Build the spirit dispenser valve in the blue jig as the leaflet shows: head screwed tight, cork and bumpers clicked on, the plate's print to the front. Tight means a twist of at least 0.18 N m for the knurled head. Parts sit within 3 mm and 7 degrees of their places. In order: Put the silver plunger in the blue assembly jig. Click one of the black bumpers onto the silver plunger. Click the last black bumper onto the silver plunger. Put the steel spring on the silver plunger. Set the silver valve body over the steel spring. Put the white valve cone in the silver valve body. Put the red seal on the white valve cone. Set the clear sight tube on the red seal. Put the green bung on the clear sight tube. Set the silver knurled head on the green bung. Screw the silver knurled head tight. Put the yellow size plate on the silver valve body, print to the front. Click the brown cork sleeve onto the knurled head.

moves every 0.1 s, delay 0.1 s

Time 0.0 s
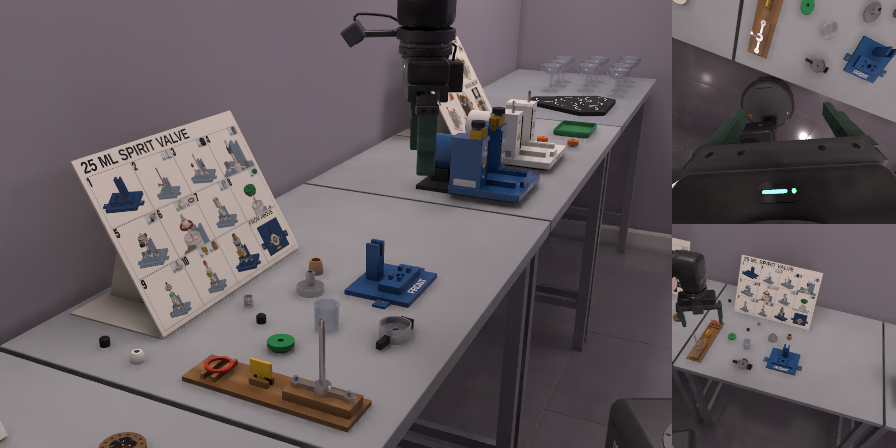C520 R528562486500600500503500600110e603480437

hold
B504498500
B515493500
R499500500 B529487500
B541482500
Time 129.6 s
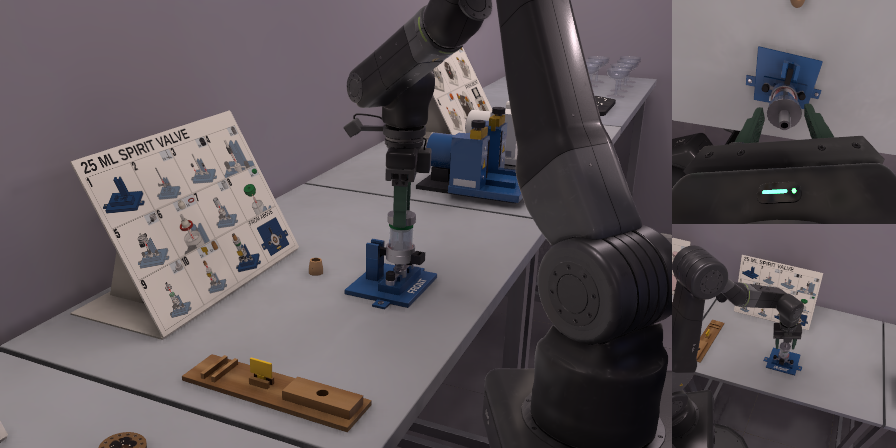C520 R529609563500600500508500600058e551492494

R500499499501445500500
R501499499501445500500
R501499499500445500500
R500500499500445500500
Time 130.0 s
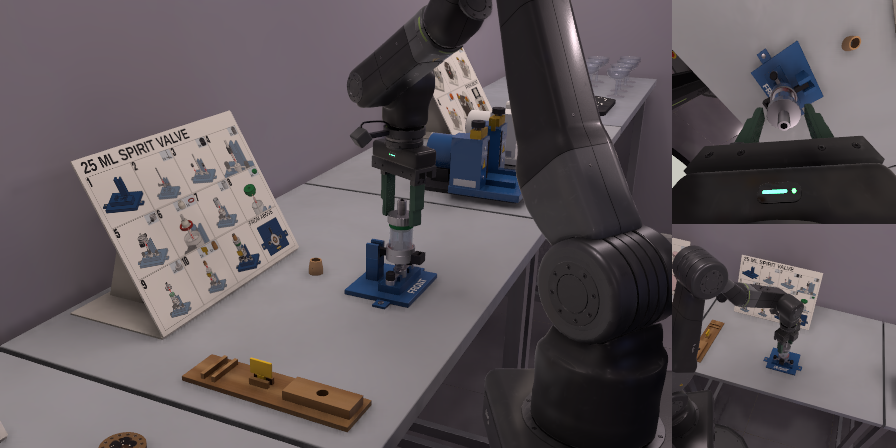C520 R529609563500600501432499574058e552492494

R500500499500445500500
R500499499501445500500
R500499499501449500500
R500499499500468500500
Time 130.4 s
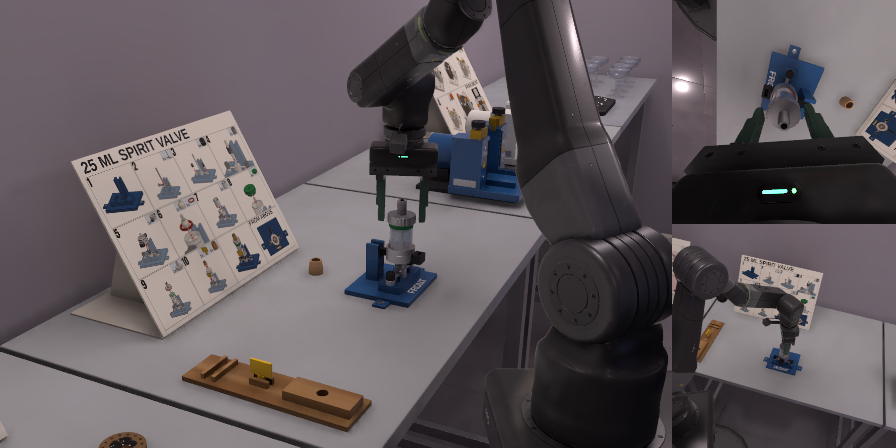C520 R529609563500600500400500491058e552492494

R501500499500488500500
hold
R500499499500500500460
R500499499500501500460
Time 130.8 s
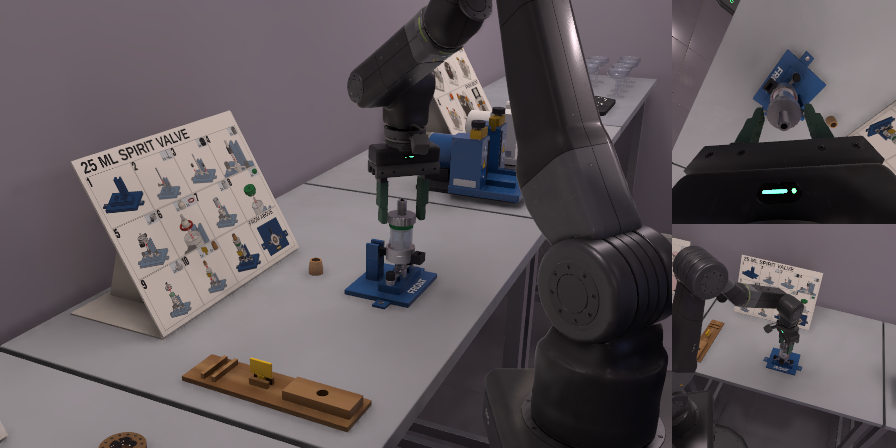C520 R530609563500600500404500472058e552492494

R500499499500501500460
hold
hold
R500500499500500500490
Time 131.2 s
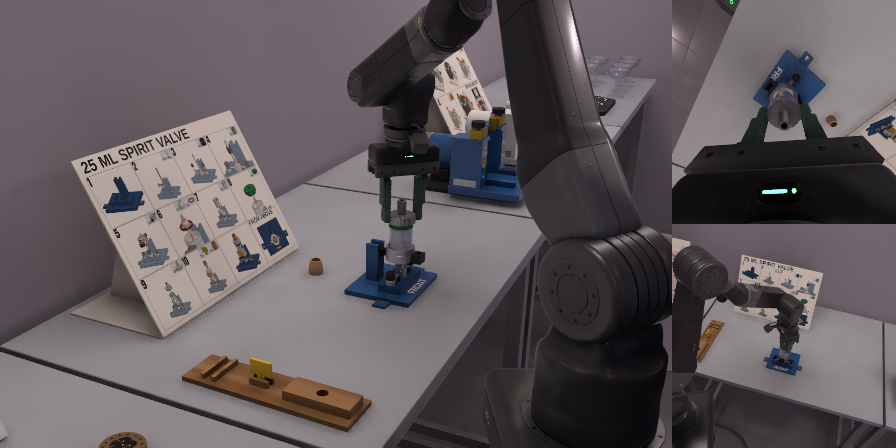C520 R529609563500600500404500473046e552492494

R500500499500503500490
R500500499500521500490
R500500499500540500500
R500500499500549500500
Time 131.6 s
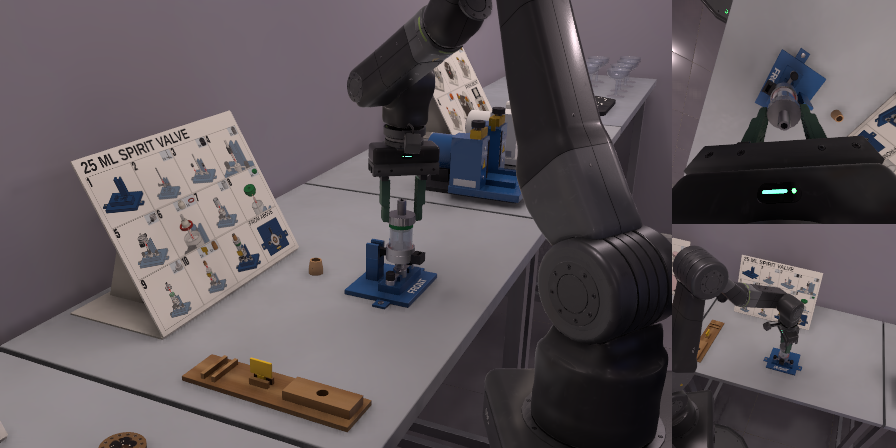C520 R529609563500600500400500494046e552492494

R500500499500551500500
R501500499500551500500
R501500499500551500500
R500500499500551500500
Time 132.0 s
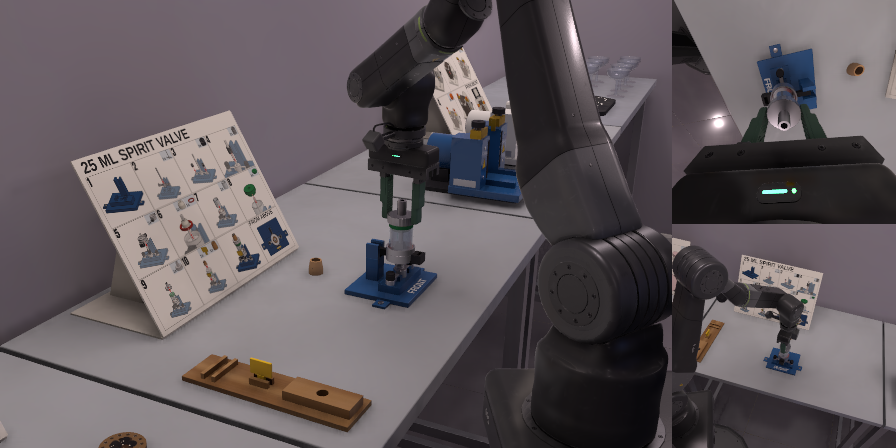C520 R529609563500600501423499564046e551492494

R500500499500550500500
R500500499500550500500
R500500499500549501500
R500500499500541501500
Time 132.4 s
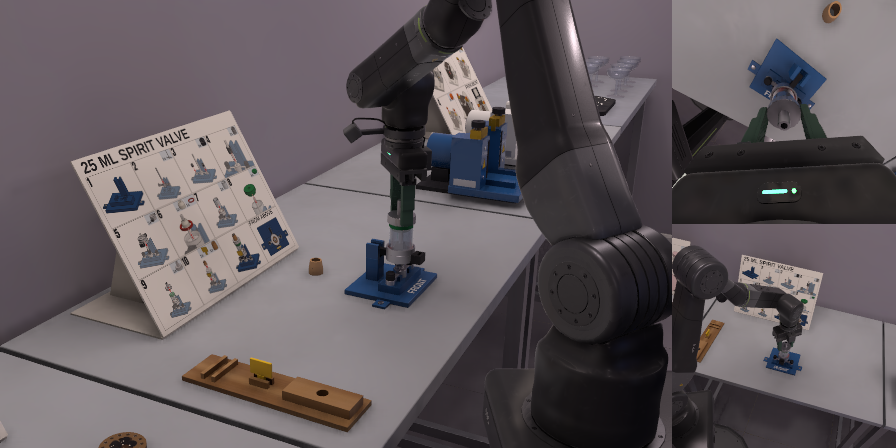C520 R529609563500600501487499599046e551492494

R500500499500532501500
R500500499500528500500
R500500499500527500500
R500500499500527501500
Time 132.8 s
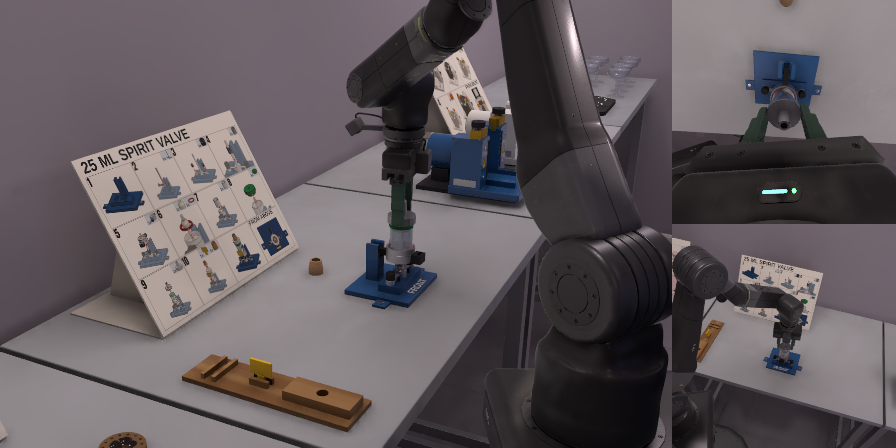C520 R529609563500600501535499594046e551492494

R500500499500526501500
R500500499500517500500
hold
hold
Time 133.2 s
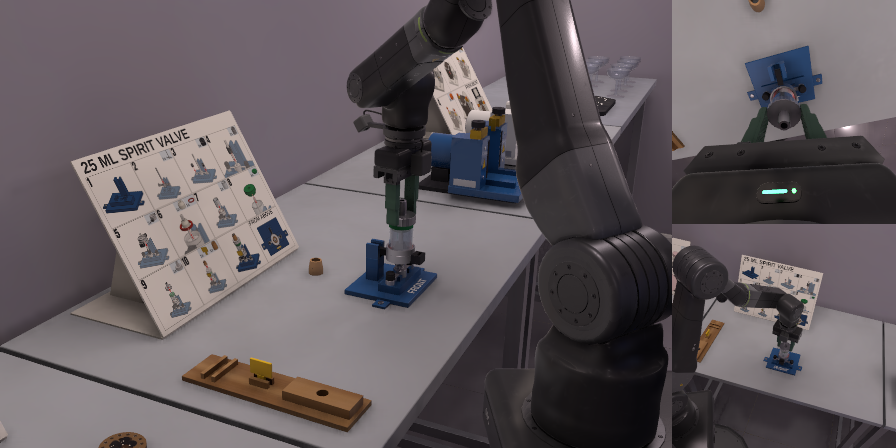C520 R529609563500600501559499581046e551492494

R501500499500502500514
R501500499500502500512
hold
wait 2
R500499499
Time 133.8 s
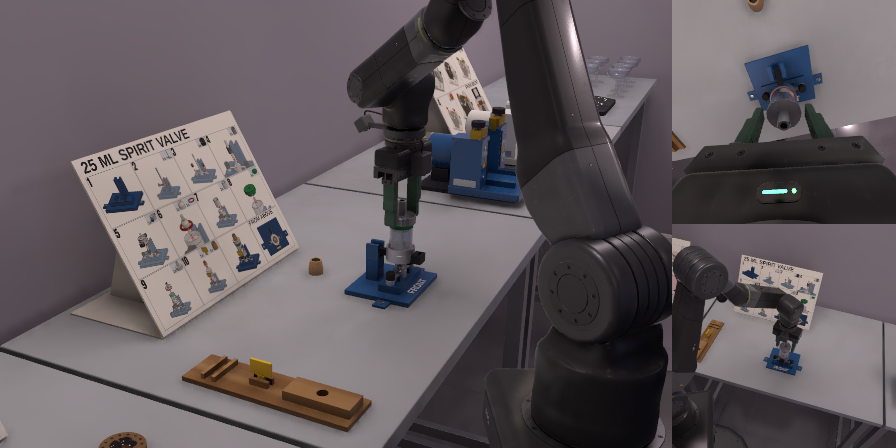C520 R530609563500600501560500580057e551492494

hold
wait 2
R500492499
R500483498
R498471495
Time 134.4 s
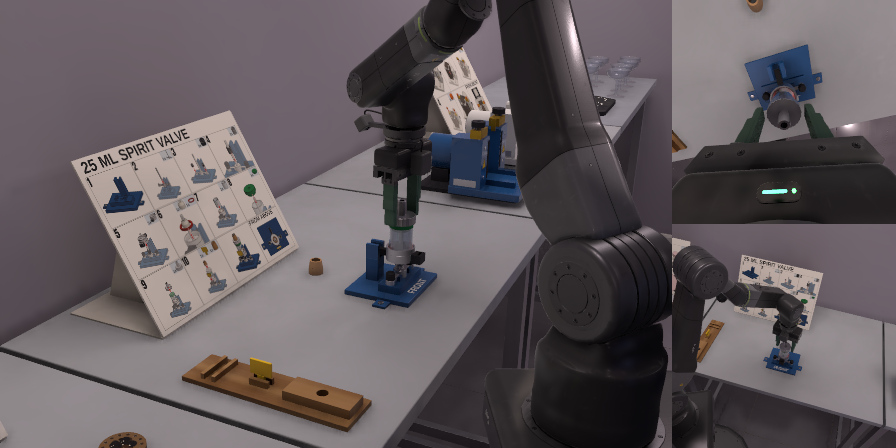C520 R529607563500600501561500579057e552491492

R495463490500498500500
R488469479500489500500
R481484469500479500500
R475499461500474500500
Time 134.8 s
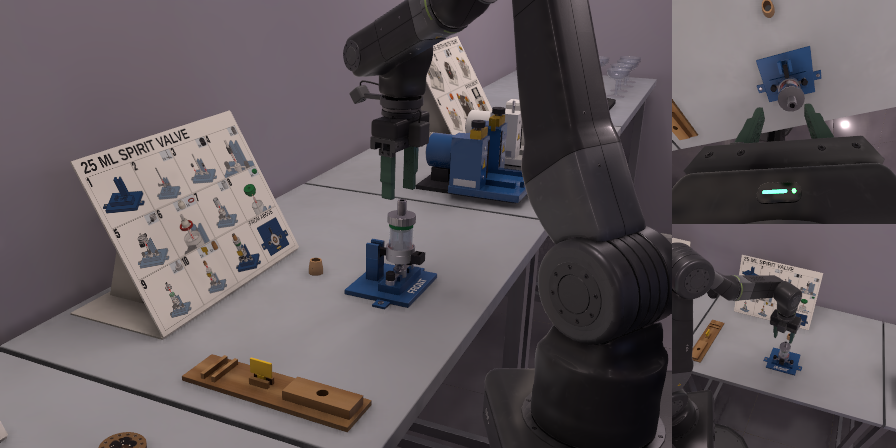C520 R527595559500600501555499583057e555487485

R473509457500473500503
R472513455499474500500
R472514455499474500500
R472514455500474500500
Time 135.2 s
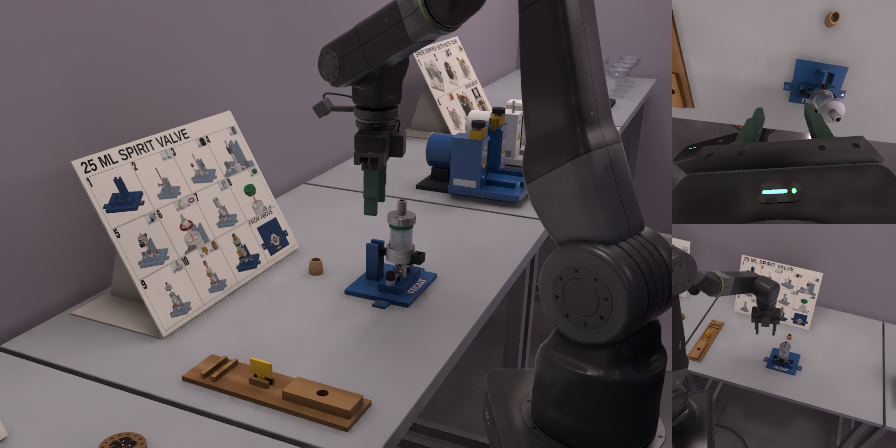C520 R515598541500600501519499598057e553485476

R473514455500474501495
R473513455500473501500
R472513456500473500500
R472513456499474500505
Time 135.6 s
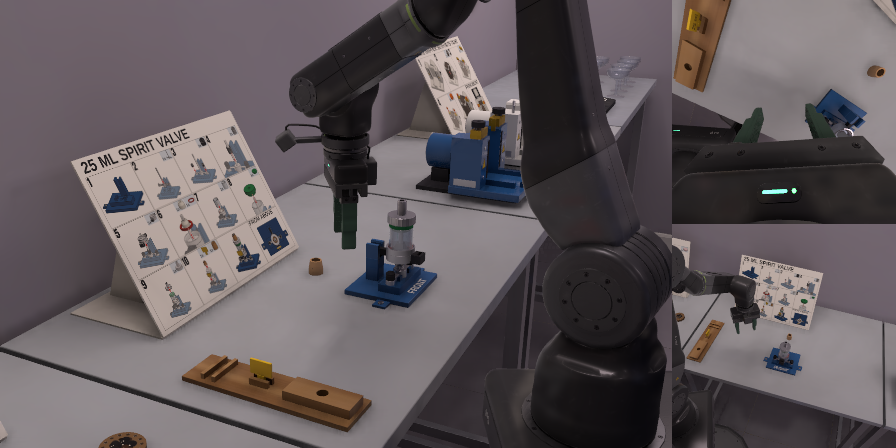C520 R503604522500600501479499598060e550485469

R472514456499474500500
R473514456500474501500
R472514455500474501500
R473513455499474500500
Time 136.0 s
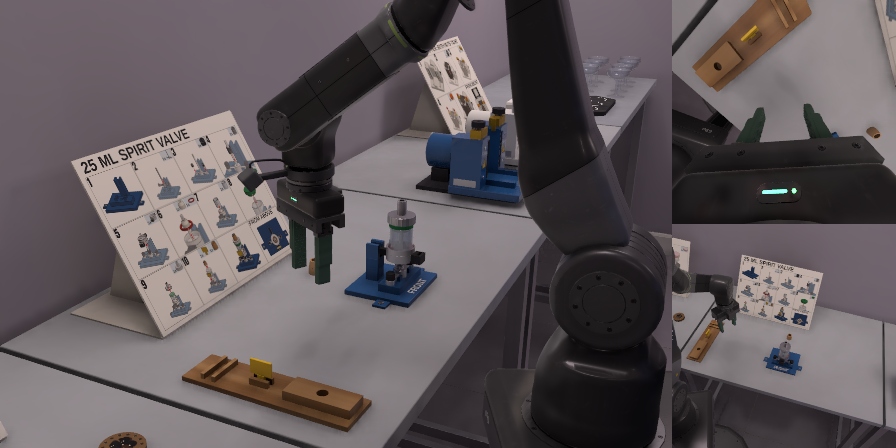C520 R491610503500600501443499582055e543486464

R473514457499474500500
R477516464499477501500
R482519472500482501500
R489520483500490500500
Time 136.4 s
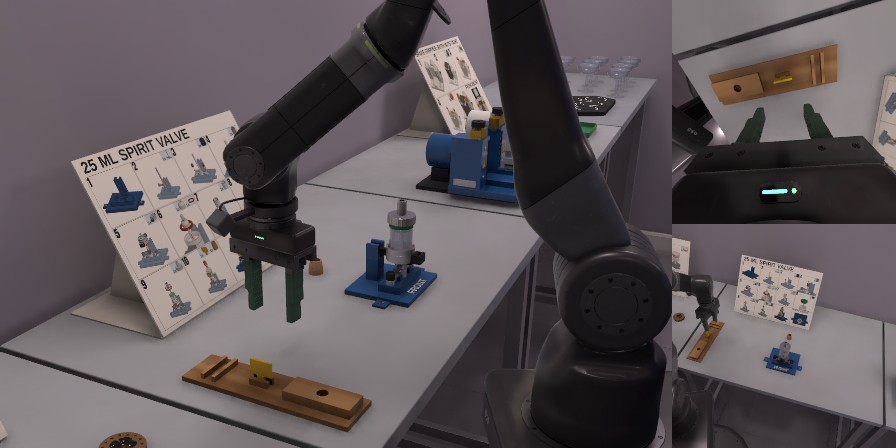C520 R478618484500600500415500553055e532489457

R495519492
R499514497499499501500
R500509499
R501505500
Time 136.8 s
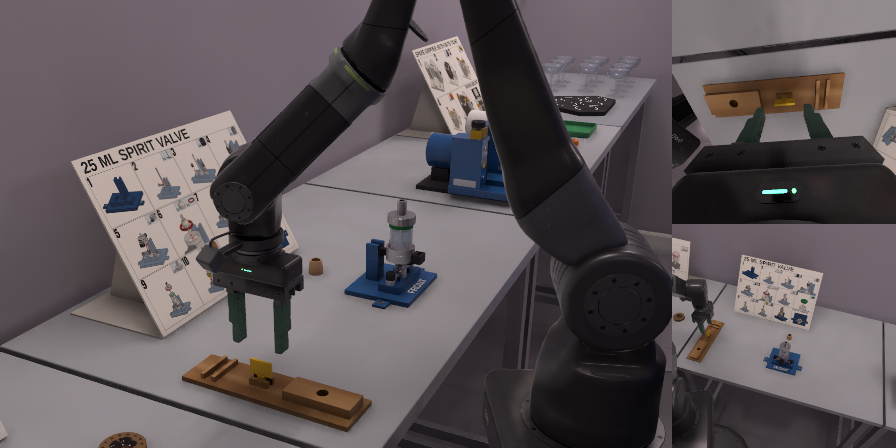C520 R476625481500600500412500547055e526492457

R501502500500501500500
R501500500
hold
hold
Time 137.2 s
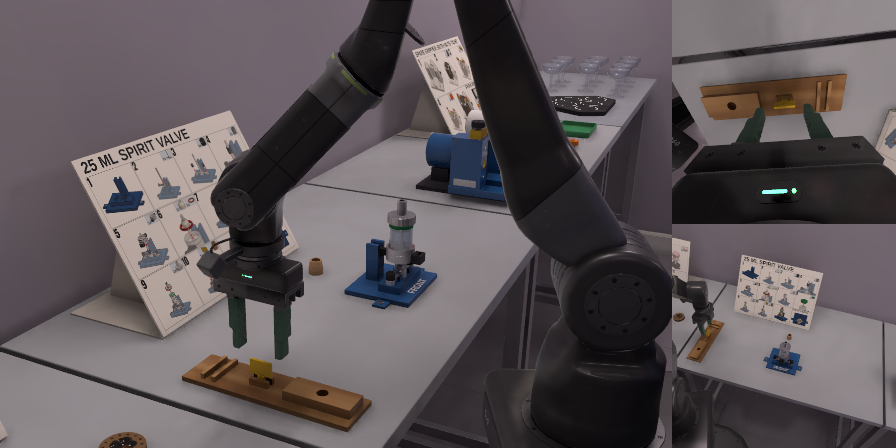C520 R476626481500600500412500547055e526493457

hold
hold
R502499501
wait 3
R501505500
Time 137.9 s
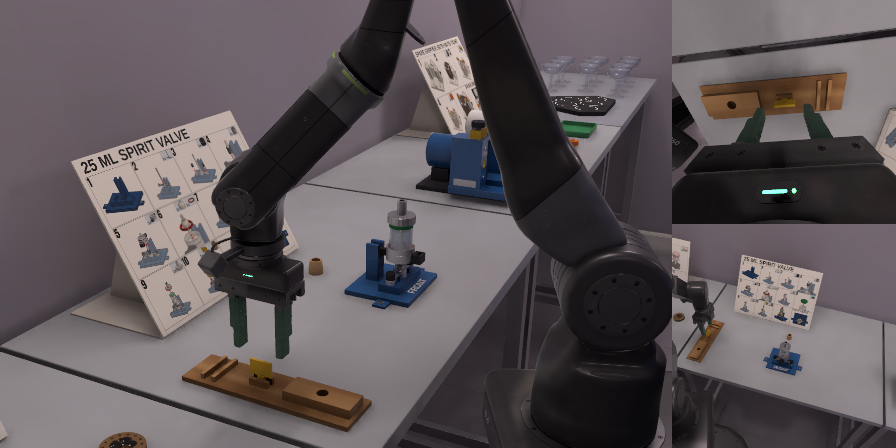C520 R476626481500600500412500548055e526493457

R501510500500499500500
R500513500
R500513500
R501510500
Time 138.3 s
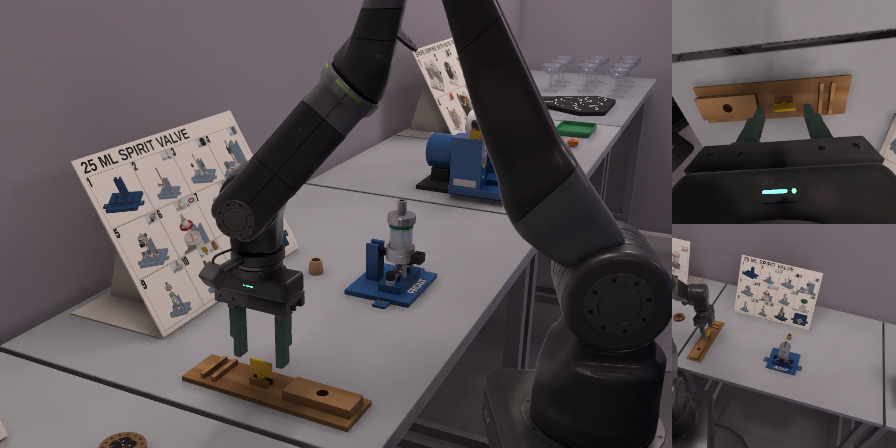C520 R476630481500600500412500547055e523494458

R501506500
hold
hold
R501499500500500500460
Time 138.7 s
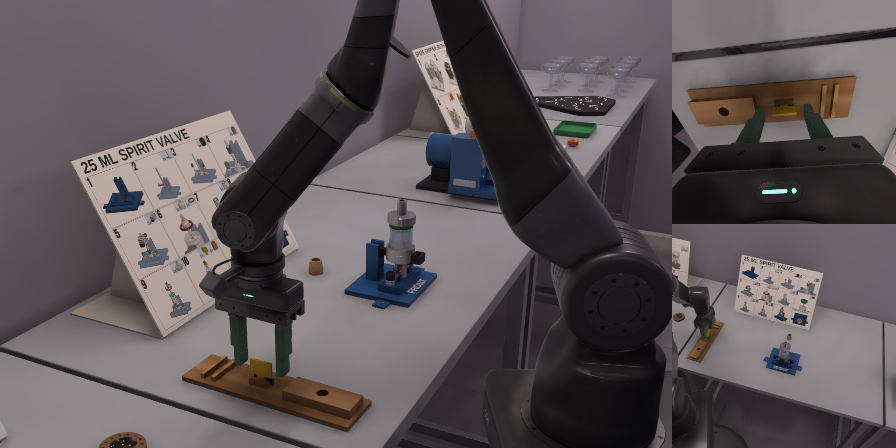C520 R476633481500600500412500547055e520496458

R501499500500500500460
R501499500500500500460
hold
R501499499500500500460
R501500499500500500466
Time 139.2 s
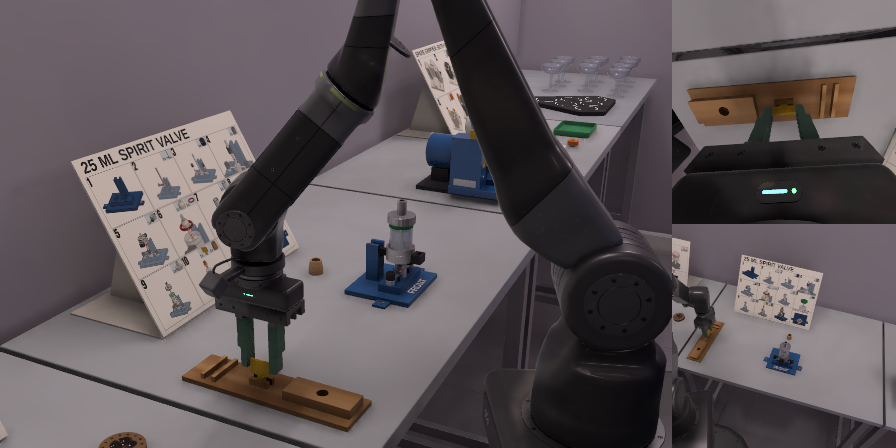C520 R476633481500600500412500547033e520496458

hold
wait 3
R501490500
R503480502500501501500
R511474509500506501500
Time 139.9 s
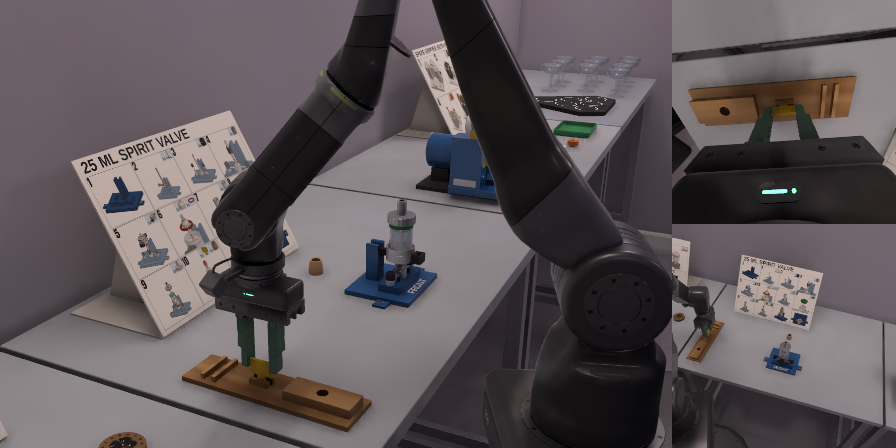C520 R476631481500600500412500547033e521495458

R522474517500512500500
R531478526500518500500
R537483531500521499500
R539485534500523499500
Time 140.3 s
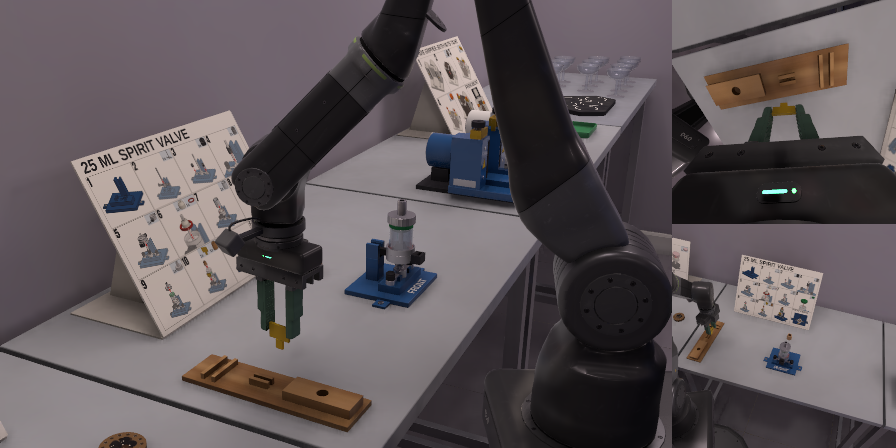C520 R486620490499600500423500564033e537488461

R540485534501523500500
R539484535501523500500
R538484536500524499500
R536485538500524499500
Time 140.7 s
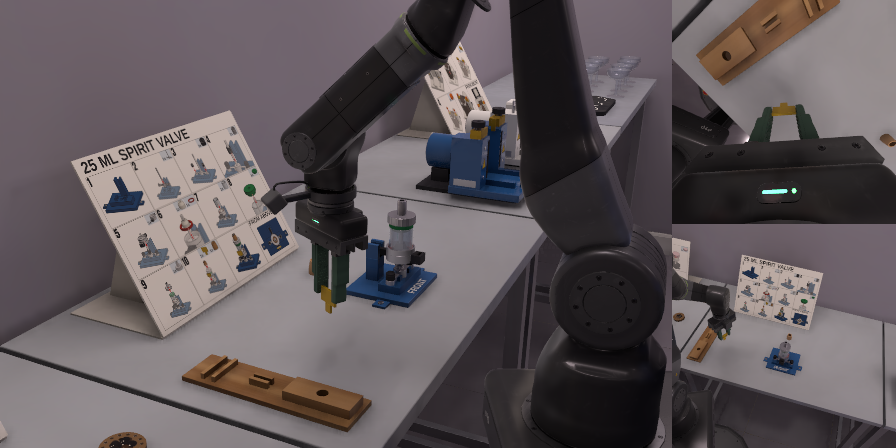C520 R501615503499600500446499584033e546485464

R534485540501523499500
R532485541501523499500
R530484543501524500500
R528485544500524500500
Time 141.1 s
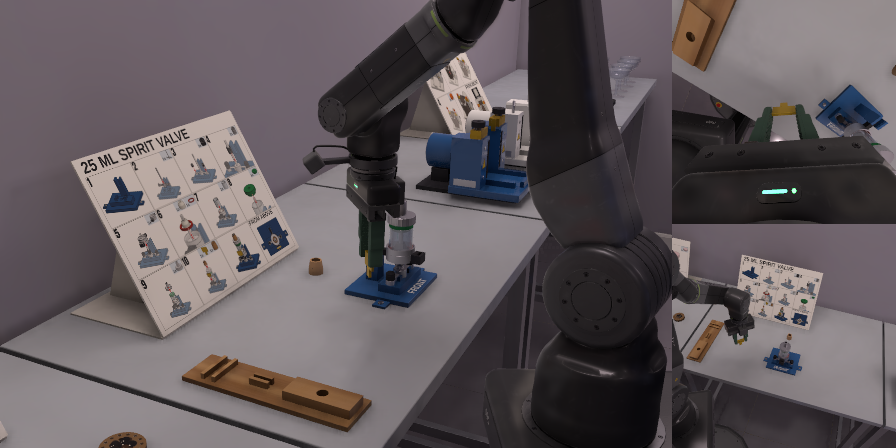C520 R516608520499600500478500598033e555483468

R526485545500523499500
R525485546500523499500
R524486547501523499500
R523492546501525499500
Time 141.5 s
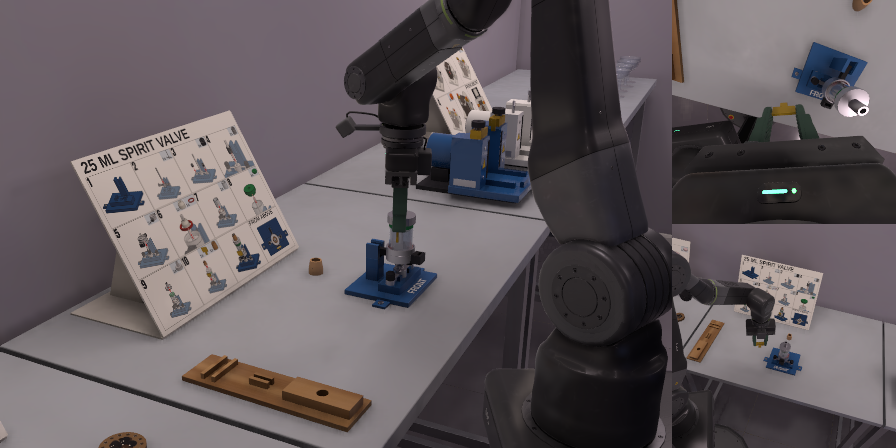C520 R527602539499600499513501599033e558484474

R521501542500525499500
R516515532500517500500
R510526520501507500500
R504528509
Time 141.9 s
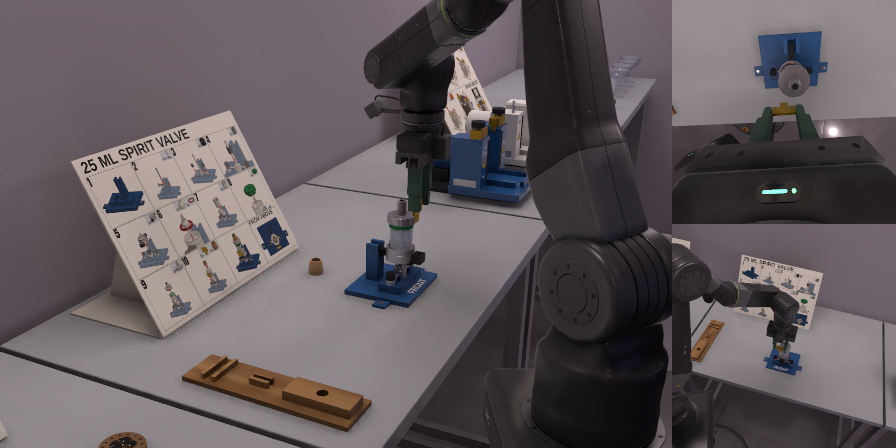C520 R536602557499600499545501590033e557487486

R501523502
R500515499
R500509499
R500505499
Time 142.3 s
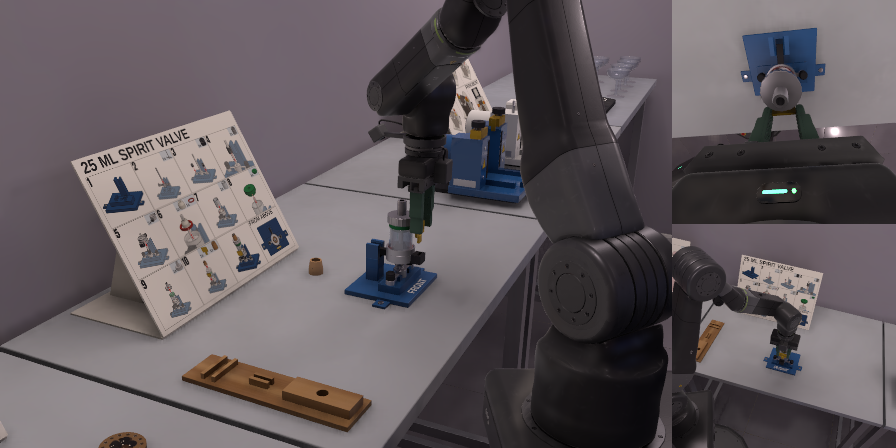C520 R537612559500600500546500589033e555491493

hold
R500500499
R500500499
hold
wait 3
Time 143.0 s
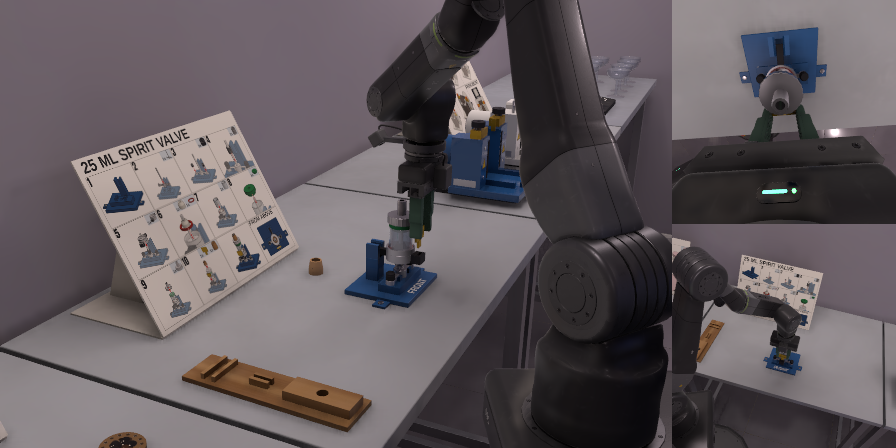C520 R537614559500600500546500589033e554491494

hold
R500499498
hold
hold
R500500499
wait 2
R500500499500502500500
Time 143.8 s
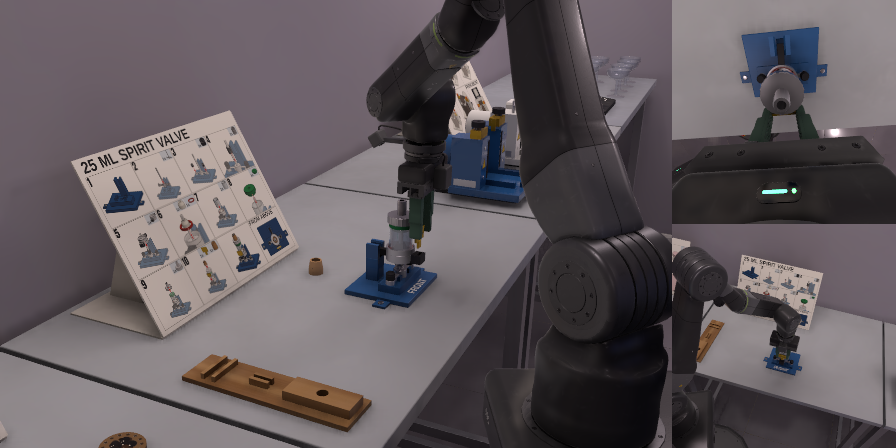C520 R537614559500600500546500589033e554491494

R500501499
R500504499500501500500
R500506499
R500507499
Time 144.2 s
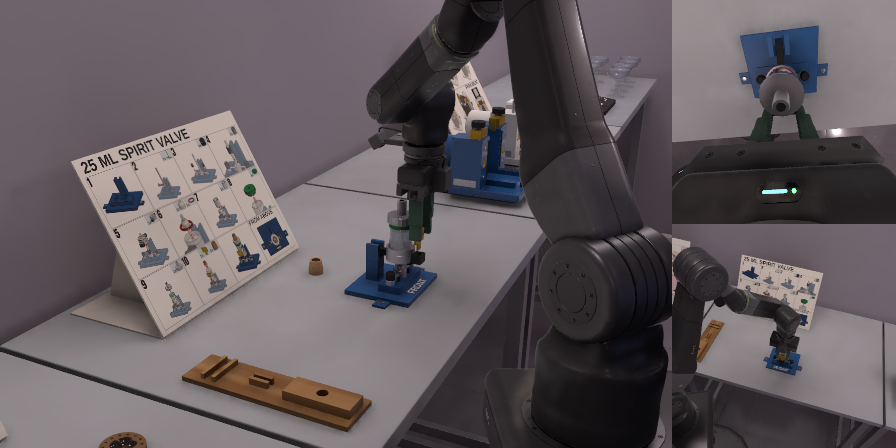C520 R537615559500600500547500588033e554492494

R500507499
R500507499
R500506499
R500505499
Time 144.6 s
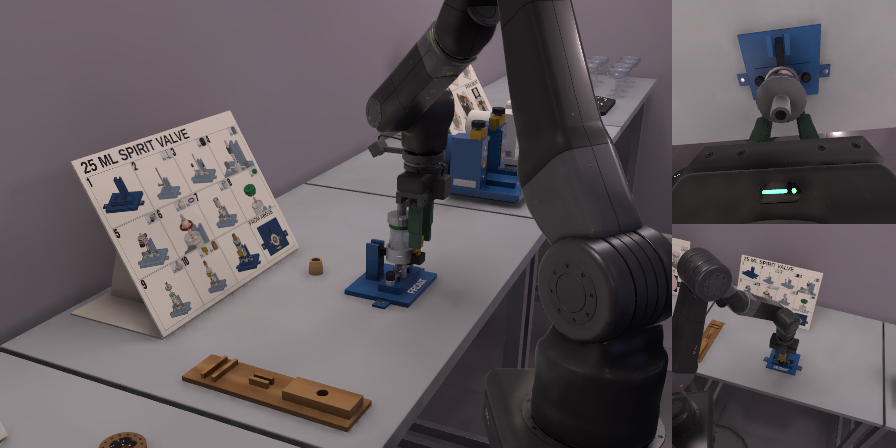C520 R537619559500600500547500588033e552493497

R500504499
hold
hold
R500500500500500500515
R500500500500500500511
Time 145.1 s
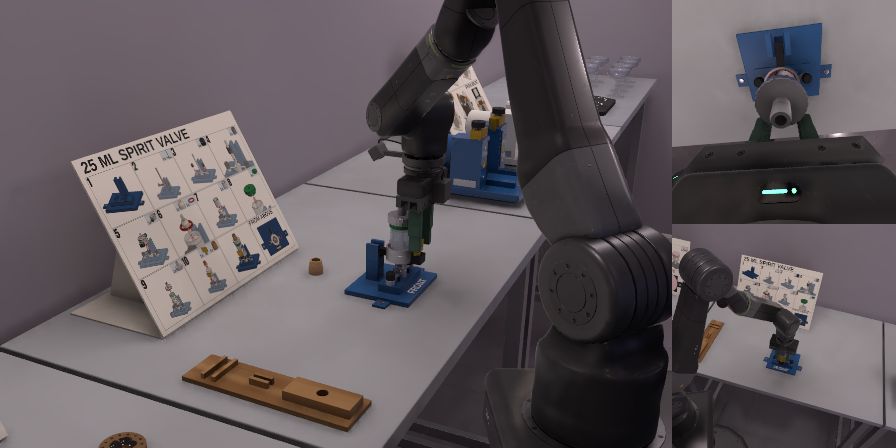C520 R537620559500600500547500588033e552493497

hold
hold
hold
hold
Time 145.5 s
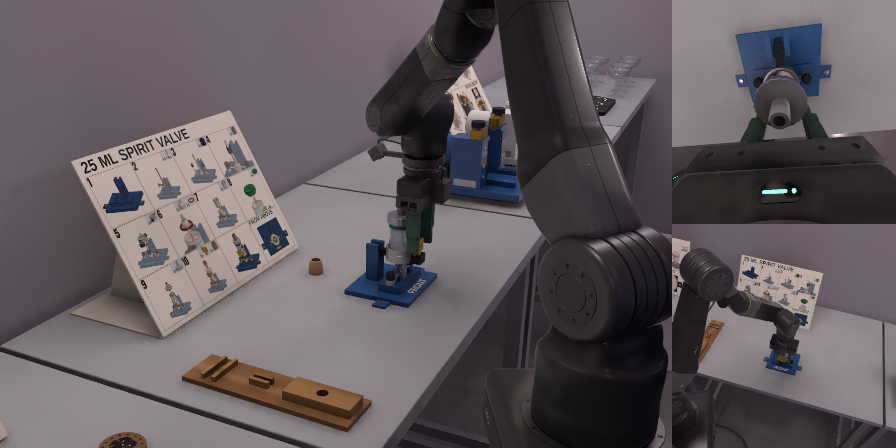C520 R537620559500600500547500588044e552494497

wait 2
R501492499
R501483499
R500469499
R498459500
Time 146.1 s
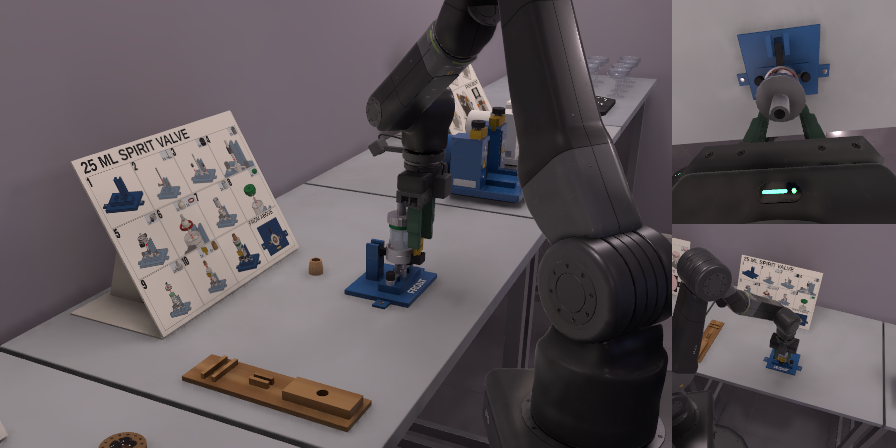C520 R537615559500600500547500588044e554491493

R489456504
R477462509500500500504
R465481515
R457501519
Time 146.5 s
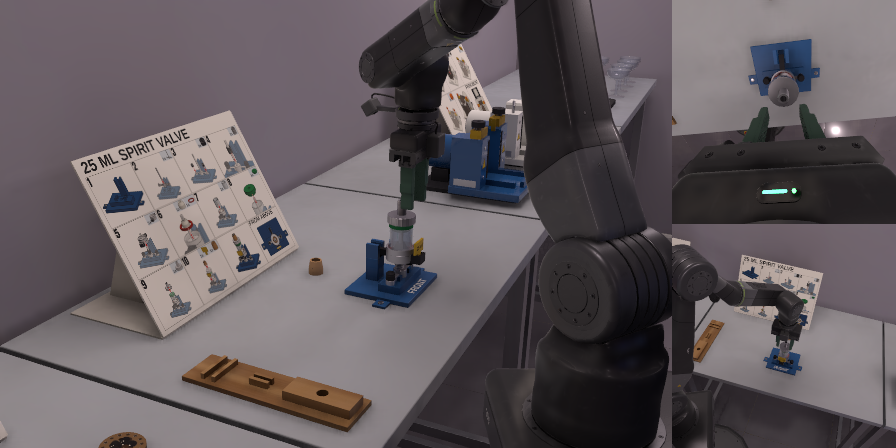C520 R531598562500600500547500588044e554489489

R453513521
R453516521500499500500
R454517520
R456520520
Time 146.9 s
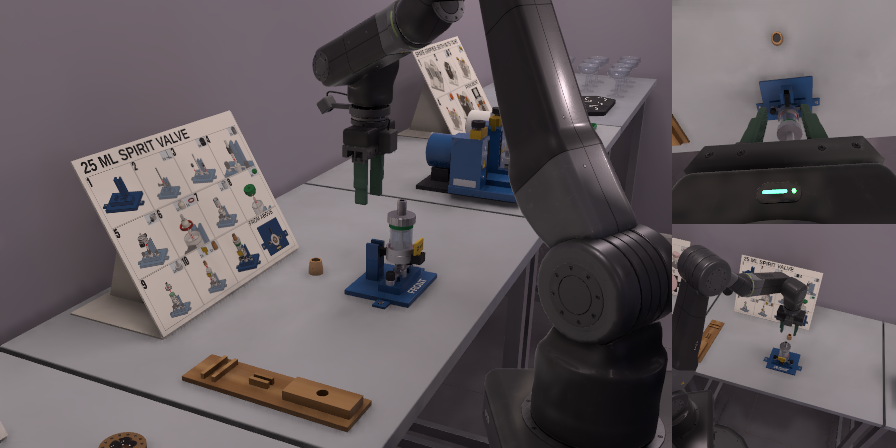C520 R513603570500600500547500588048e544496497

R460526518
R466533515501499501500
R477537510
R488536505
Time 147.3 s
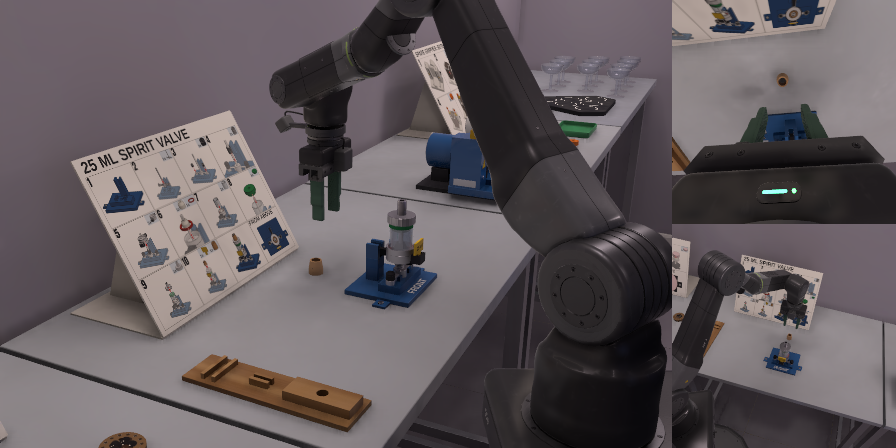C520 R495614578500600500546500589048e532508507

R496530502
R500523500
R501515499
R501509499
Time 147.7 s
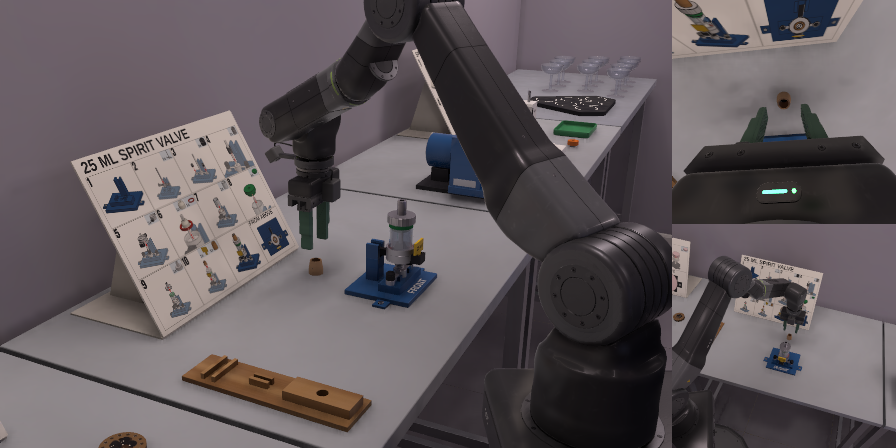C520 R492628580500600500546500589048e527515512

R501504499500500500500
R501502499
hold
hold
